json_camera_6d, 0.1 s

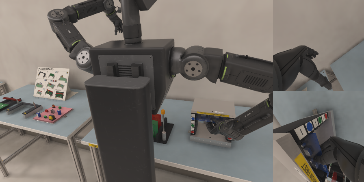R 401 154 967, -19 -50 85, 15 84 53, 0, tips 13 34 105, 18 45 105, 4 44 105, -10 42 102, -23 41 92. L -111 -378 1177, 9 91 40, -36 41 -84, 81, tips 13 10 103, 18 -89 104, 3 -89 105, -11 -90 102, -24 -88 86. Base. Camera 1559, -9 -91 -40
{"right": {"position": [0.401, 0.154, 0.967], "rotation": [0.969, -0.232, 0.087, 0.153, 0.837, 0.526], "gripper": 0.000, "thumb": [0.013, 0.034, 0.105], "index": [0.018, 0.045, 0.105], "middle": [0.004, 0.044, 0.105], "ring": [-0.010, 0.042, 0.102], "little": [-0.023, 0.041, 0.092]}, "left": {"position": [-0.111, -0.378, 1.177], "rotation": [0.929, 0.072, -0.363, -0.360, 0.406, -0.840], "gripper": 0.081, "thumb": [0.013, 0.010, 0.103], "index": [0.018, -0.089, 0.104], "middle": [0.003, -0.089, 0.105], "ring": [-0.011, -0.090, 0.102], "little": [-0.024, -0.088, 0.086]}, "base": [0.000, 0.000, 0.000]}

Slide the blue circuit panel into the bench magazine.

{"right": {"position": [0.408, 0.147, 0.980], "rotation": [0.971, -0.219, 0.095, 0.142, 0.850, 0.507], "gripper": 0.000, "thumb": [0.012, 0.043, 0.101], "index": [0.017, 0.039, 0.104], "middle": [0.004, 0.043, 0.105], "ring": [-0.010, 0.040, 0.102], "little": [-0.023, 0.041, 0.092]}, "left": {"position": [-0.111, -0.378, 1.177], "rotation": [0.929, 0.072, -0.363, -0.360, 0.406, -0.840], "gripper": 0.081, "thumb": [0.013, 0.010, 0.103], "index": [0.018, -0.089, 0.104], "middle": [0.003, -0.089, 0.105], "ring": [-0.011, -0.090, 0.102], "little": [-0.024, -0.088, 0.086]}, "base": [0.000, 0.000, 0.000]}
